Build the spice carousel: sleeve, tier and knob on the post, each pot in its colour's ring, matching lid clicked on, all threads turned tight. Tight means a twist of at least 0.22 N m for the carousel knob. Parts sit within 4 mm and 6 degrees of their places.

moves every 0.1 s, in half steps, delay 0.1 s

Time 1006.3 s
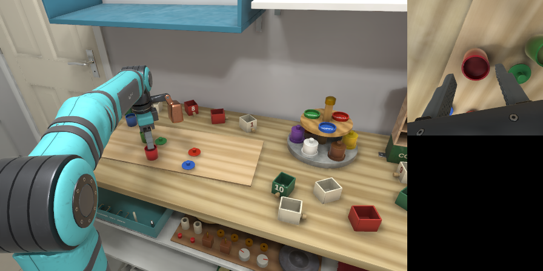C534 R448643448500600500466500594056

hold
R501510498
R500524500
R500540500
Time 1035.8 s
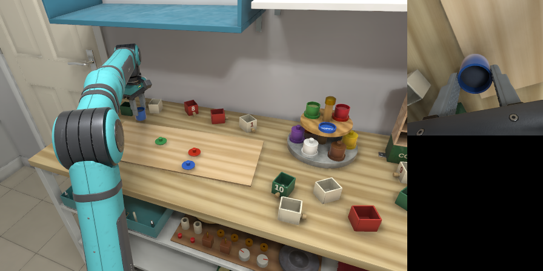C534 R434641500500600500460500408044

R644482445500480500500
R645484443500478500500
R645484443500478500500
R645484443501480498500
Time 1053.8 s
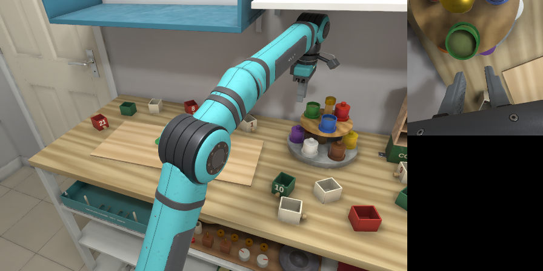C534 R574619466500600500451500413028

R363538454
R364538452
R363538449500502500500
R363536449500504500500
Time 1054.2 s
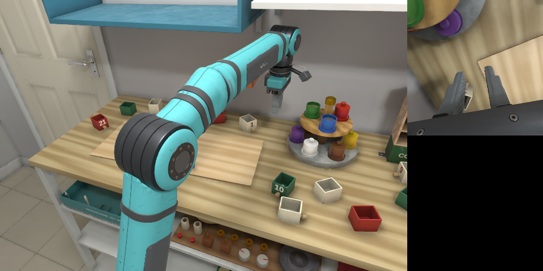C534 R553625459500600500451500413028

R363534449500506500500
R363530449500506500500
R363528449499508502500
R361526449499510502500
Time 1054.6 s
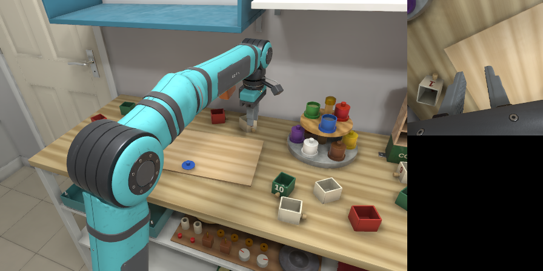C534 R532631451501600500449500414028

R361524449499510502500
R361522449502512501500
R360520450502512501500
R360518450502512501500
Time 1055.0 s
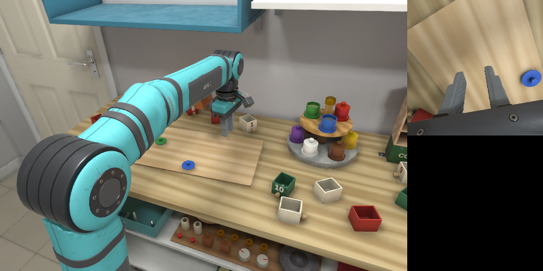C534 R510635443500600500444500417028

R362518451500512500500
R372526453499512502500
R389536460499512502500
R421542472
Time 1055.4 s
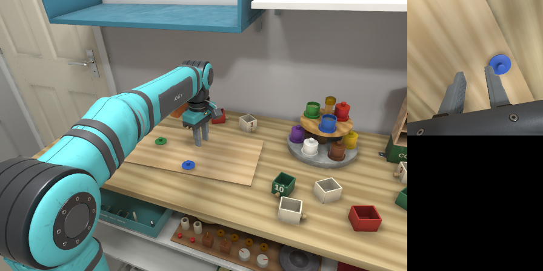C534 R489639436501600500438500421028

R451542481
R476530490
hold
hold
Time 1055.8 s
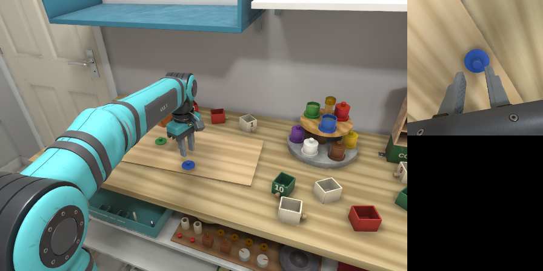C534 R481645433500600500436500423028

hold
R499498497
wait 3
R501498498
R501500498
hold
hold
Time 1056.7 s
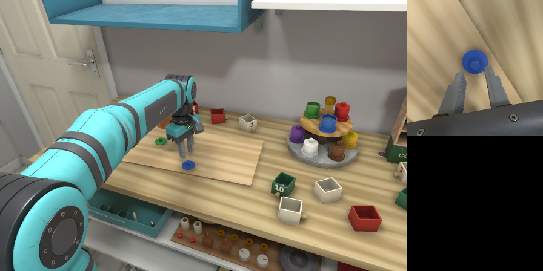C534 R481646433500600500436500423028

hold
R499508497
R499522497
R499540497
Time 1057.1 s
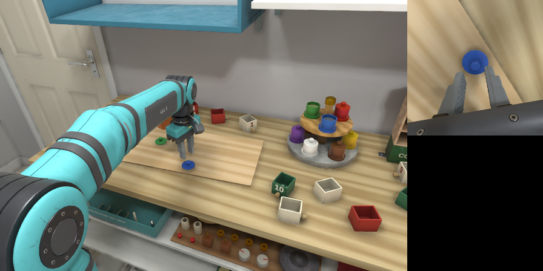C534 R481647433500600500436500423028

R501550498
R501548498
R501538498
R499522497
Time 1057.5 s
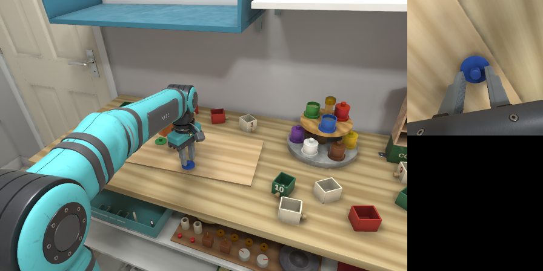C534 R481655433500600500436500423028

R499510497
hold
R498498499500502500472
hold
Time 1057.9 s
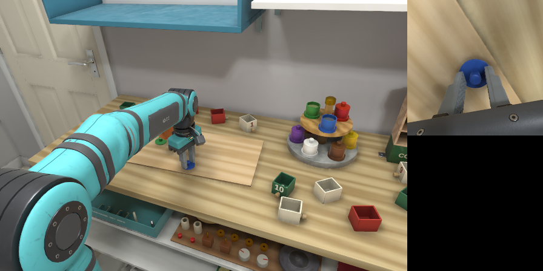C534 R481656433500600500436500423028

hold
R501498498
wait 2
R499482497
R501464498
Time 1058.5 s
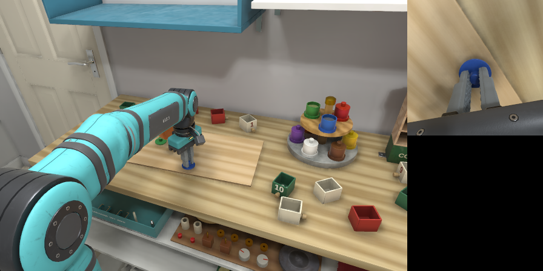C534 R481656433500600499436499423013

R512430498
R526406500
R554400502
R579410504
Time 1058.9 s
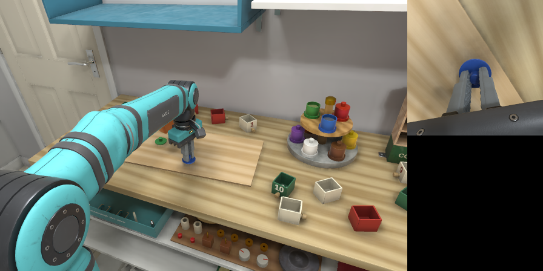C534 R483646433500600500436500423013

R607430505
R624446506
R635456506501500498500
R638462508
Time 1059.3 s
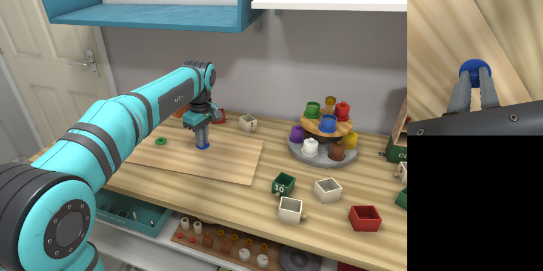C534 R500635435499600500436499423013

R640462508
R641462507
R641462507
R641464507
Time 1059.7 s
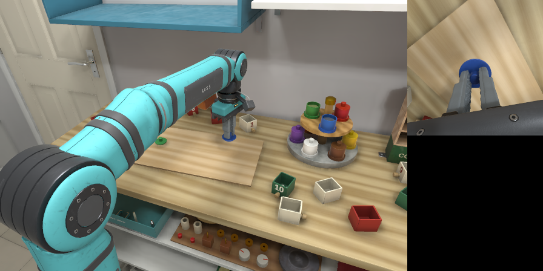C534 R522629436499600500436500423013

R639464506
R640464508
R638464508
R638464508
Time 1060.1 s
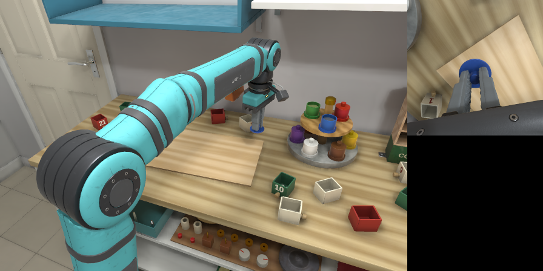C534 R544624438500600500436500423013

R639464506
R639466506
R641468507
R640470508
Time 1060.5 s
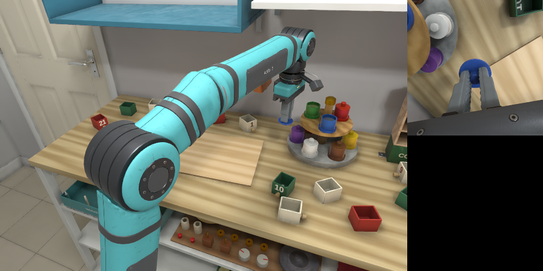C534 R566618439500600500436500423013

R637472507
R630478506
R605488504
R575496502
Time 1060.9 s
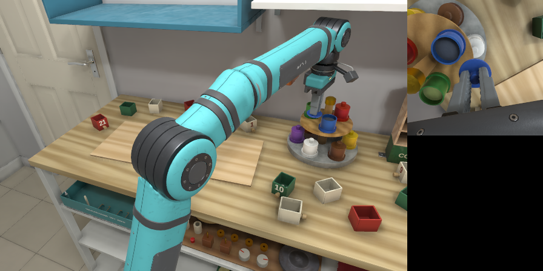C534 R588615441500600500436500423013

R543500501
hold
hold
hold
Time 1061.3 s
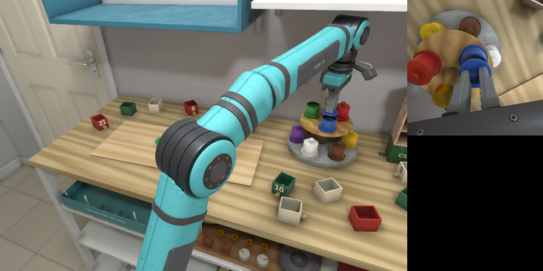C534 R596615441500600500436500423013

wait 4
R496496498
hold
hold
R496504498
R496514498
R497520497
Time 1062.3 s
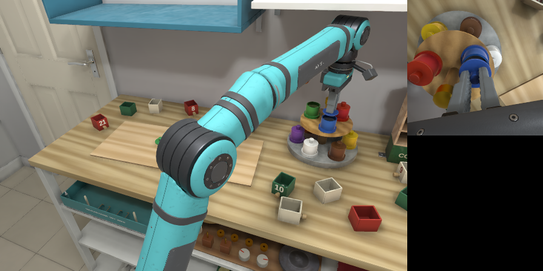C534 R596615441500600500436500423013

R497522497
R497524497
R498524499
R498524499
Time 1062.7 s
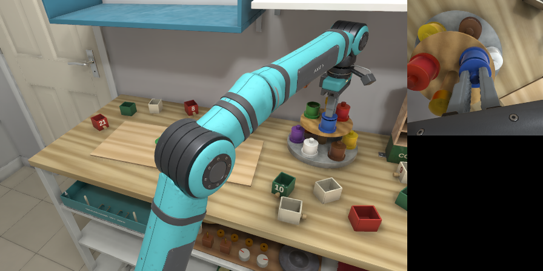C534 R595619441500600500436500423013

R498522499
R498522499
hold
hold
hold
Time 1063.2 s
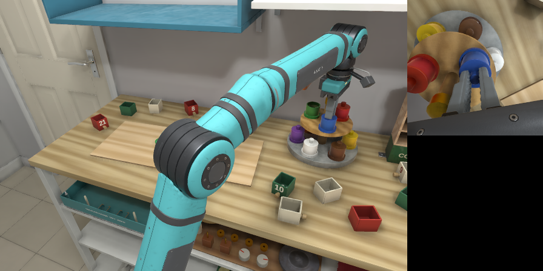C534 R595620441500600500436500423013

R498510499
R498498499500500500512
R496496498
hold
hold
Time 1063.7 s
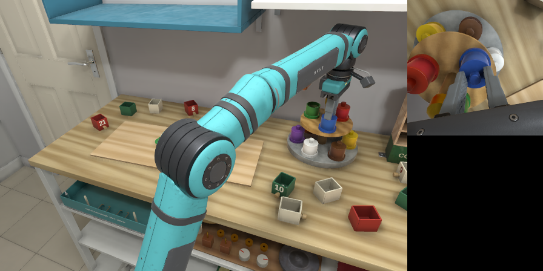C534 R596620441500600500436500423025

R497490497
R494480498
R487468501
R463464506
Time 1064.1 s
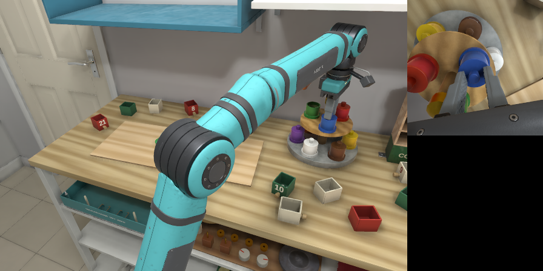C534 R595619441500600500436500423025

R434470513
R401490518
R379512524500500500503
R364530526
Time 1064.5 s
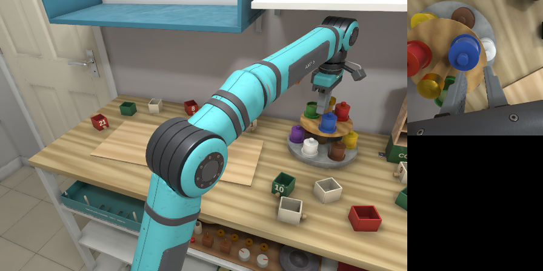C534 R585616443500600500436500423025

R362538527
R358542526
R358540526
R358538526
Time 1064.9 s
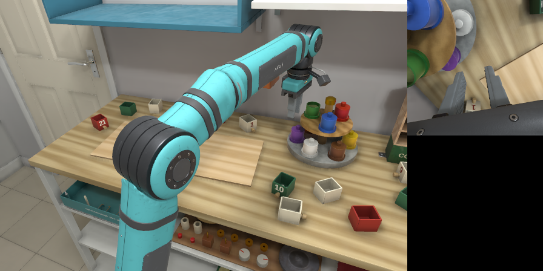C534 R563622448501600499436500423028

R356538525
R355534527
R355532527
R355528527
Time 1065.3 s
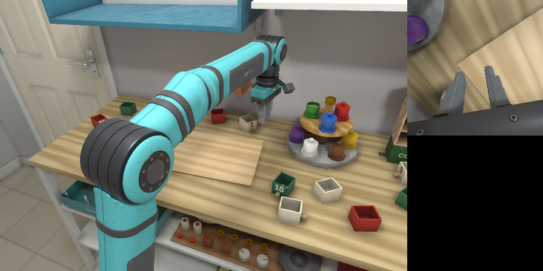C534 R541628453501600500436500423028

R354526526
R353522528
R353520528
R353516528
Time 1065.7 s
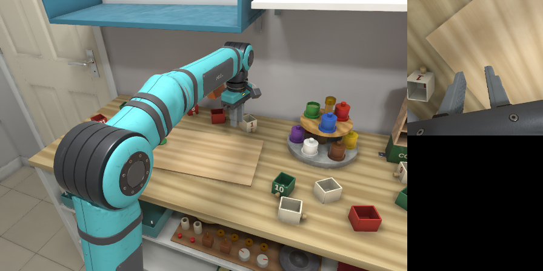C534 R518633457501600499436500423028

R351514527
R351512527
R351510527
R351510527
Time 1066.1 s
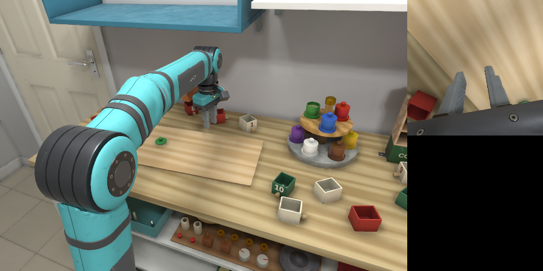C534 R495636462501600500436500423028

R352508530
R352508530
R355510529
R364520526
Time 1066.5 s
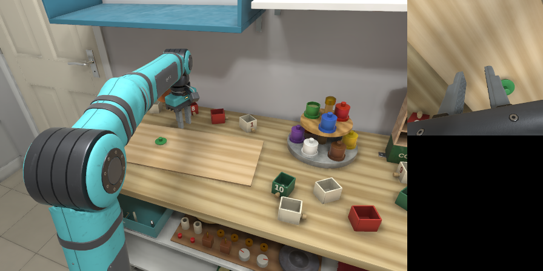C534 R472637467501600500436500423028

R379530522
R412538516
R444540508
R474530504
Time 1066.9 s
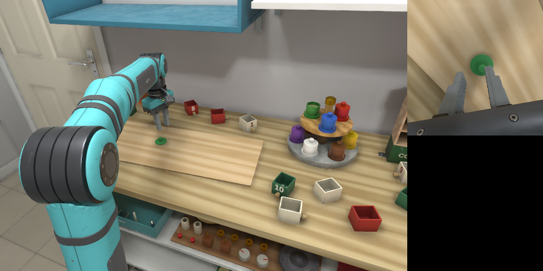C534 R455642470501600500436500423028

hold
hold
hold
hold
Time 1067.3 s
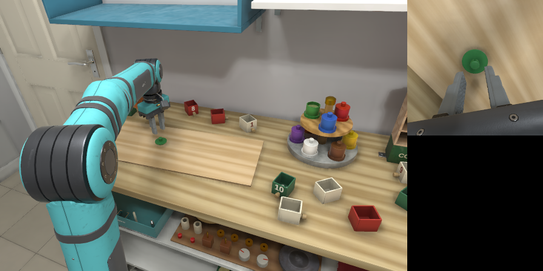C534 R452645471500600500436500423028

hold
hold
R501498498
R503500497
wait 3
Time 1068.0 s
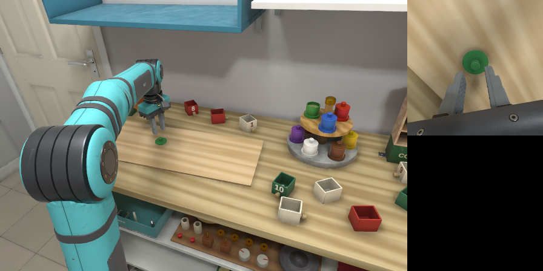C534 R453646471500600500436500423028

hold
R499508497
R499522497
R499538497
R498550499
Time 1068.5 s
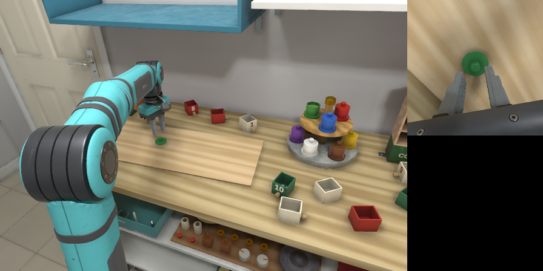C534 R453649470500600500436500423028

R499546497
R501538498
R501522498
hold
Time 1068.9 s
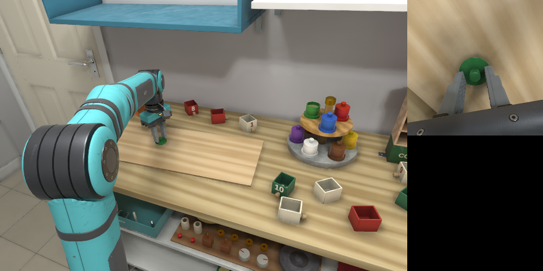C534 R453656470500600500436500423028

hold
R499498497500500500472
R499498497
hold
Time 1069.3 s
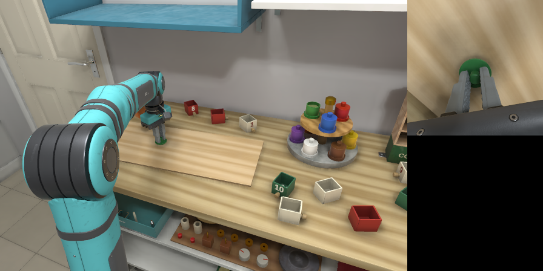C534 R453656471500600500436500423014

R501498498
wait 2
R503480499
R508462497
R526436496
R552422492
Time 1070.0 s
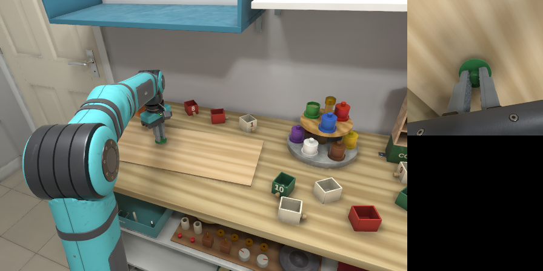C534 R453653470500600500436500423013

R587430490
R618448488
R639466486
R649474484
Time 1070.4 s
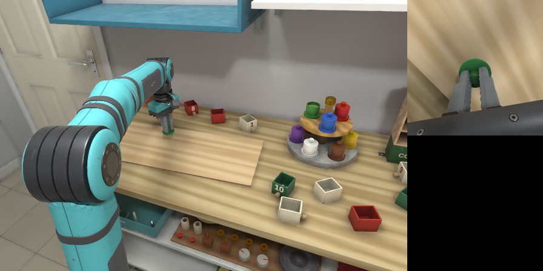C534 R467643469500600500436500423013

R653478483
R653478483
R653478483
R653476483
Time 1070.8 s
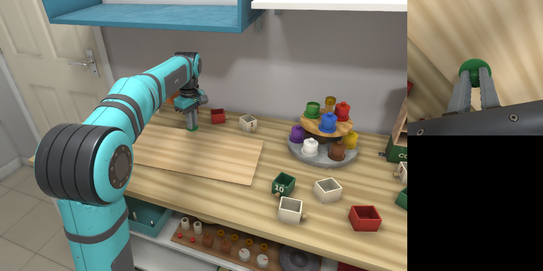C534 R491640467499600500436499423013

R653476483
R652472485
R652470485
R650466486
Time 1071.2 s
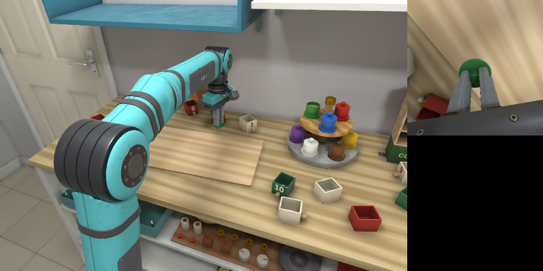C534 R515636465499600500436500423013

R649462488
R648458490
R646452491
R645446493
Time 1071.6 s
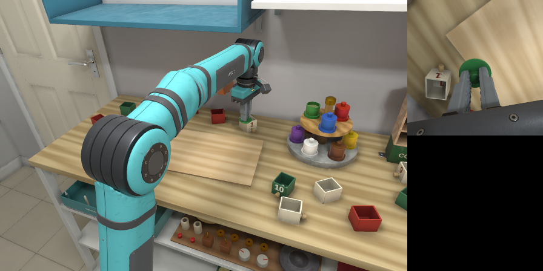C534 R538631464500600500436500423013

R642440494
R641438496
R641438498
R641440498
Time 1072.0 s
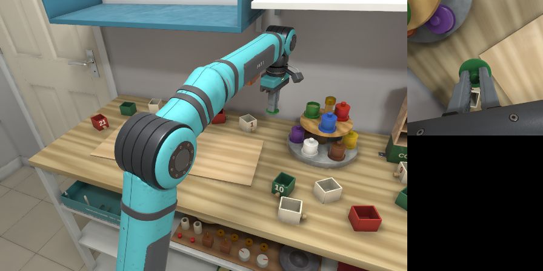C534 R561622463500600500436500423013

R638448499
R632458498
R605478500
R572496499
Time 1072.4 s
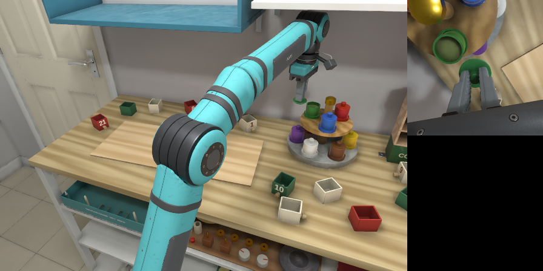C534 R583614463500600500436500423013

R538504499
R516502498
hold
hold
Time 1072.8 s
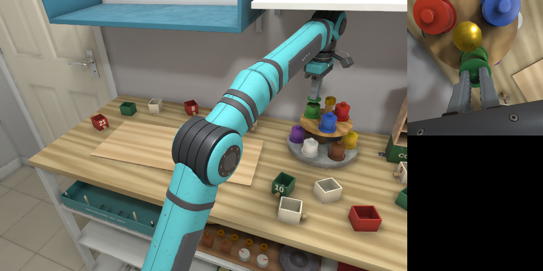C534 R590615463500600500436500423013

hold
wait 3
R494496498
hold
hold
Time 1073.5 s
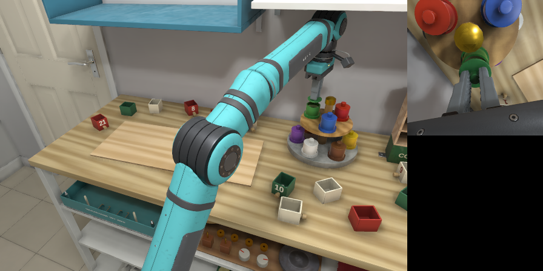C534 R590615463500600500436500423013

R496496498
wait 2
R498506499
R498516499
R498522499
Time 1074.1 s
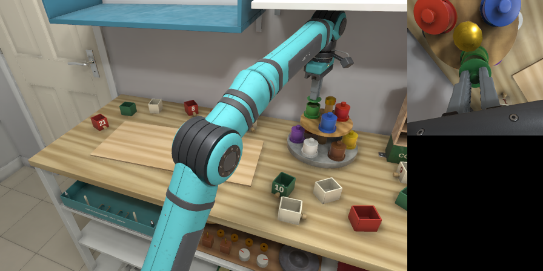C534 R590615464500600500436500423013

R497522497
R497524497
R499524497
R498524499
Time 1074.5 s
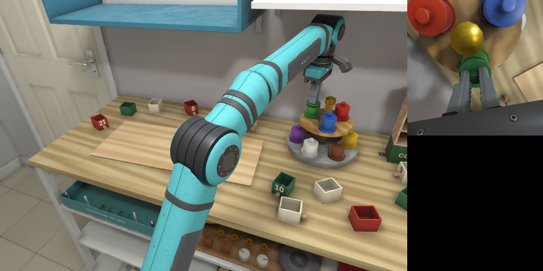C534 R590619463500600500436500423013

R498524499
hold
hold
hold
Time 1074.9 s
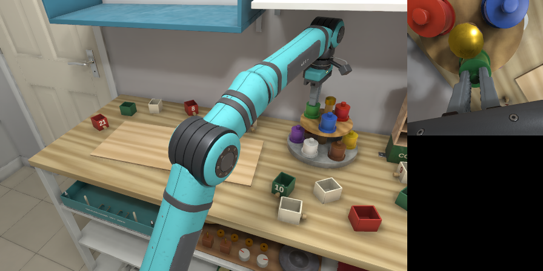C534 R590620463501600500436501423013

hold
R498510499
R498500499499500502512
R498496499
